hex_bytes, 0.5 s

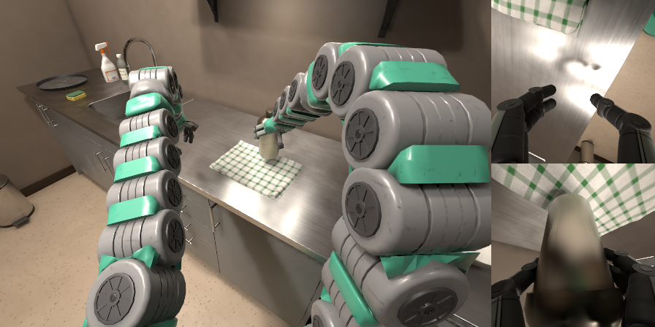R 94 445 746, -13 70 70, -98 0 -19, 81, tips 0 -50 145, 12 48 146, -12 47 147. L -244 490 725, 0 97 24, -34 22 -91, 50, tips 0 34 146, 12 -33 147, -12 -33 147. Camera 593, 0 63 78, 100 0 0

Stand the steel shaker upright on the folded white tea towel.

96EA7B8807757E97627978008008008008008008008008008008008008008008009A3800800800800800800800800800
